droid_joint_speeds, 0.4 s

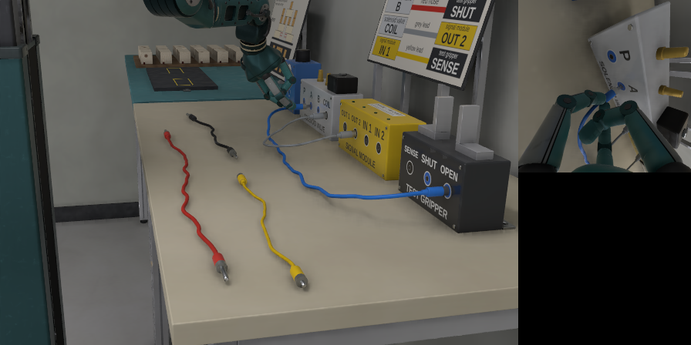R joints -46 17 72 12 -64 86, 459 318 878, 60 -8 -79, 46 -77 43, 11, tips 0 -7 148, -19 -11 99, -12 7 150. Torso joints 811. Base. Camera 64 -1067 1145, 21 93 -29, 98 -22 1

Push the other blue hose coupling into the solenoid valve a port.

[0.07, 0.09, -0.15, 0.05, 0.04, -0.09, 1.00, 0.000, 0.000, 0.000, 0.000, 0.000, 0.000, 0.000, 0.000, 0.000, 0.000, -0.001, 0.000, 0.002]
